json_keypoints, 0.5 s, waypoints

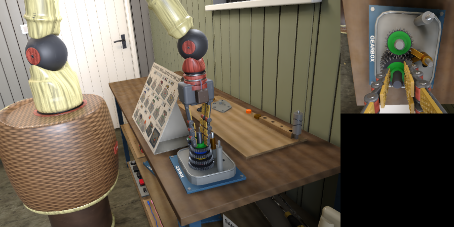R 503 -187 125, 1 -1 -100, 95 32 0, 24. Base. Camera 428 -911 494, -1 93 -36, 99 -3 -10
{"arm": {"points": [501.8, -186.2, 244.5, 481.5, -194.4, 124.5, 523.6, -180.3, 124.6]}, "base": [0.0, 0.0, 0.000]}

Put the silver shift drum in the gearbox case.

{"arm": {"points": [502.2, -186.2, 259.4, 478.5, -195.2, 139.2, 527.5, -178.9, 139.5]}, "base": [0.1, 0.0, 0.000]}
